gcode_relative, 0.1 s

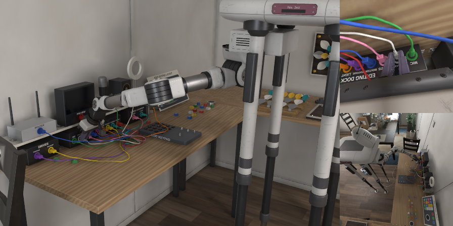R 867 268 41, 57 -1 -82, 0 100 -1, 11. Base. Camera -345 1354 665, 53 -79 -30, -83 -56 1

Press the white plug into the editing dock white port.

G91 G1 X2.9 Y0.0 Z-0.1 A-0.1 B-0.4 C0.0 S0.0
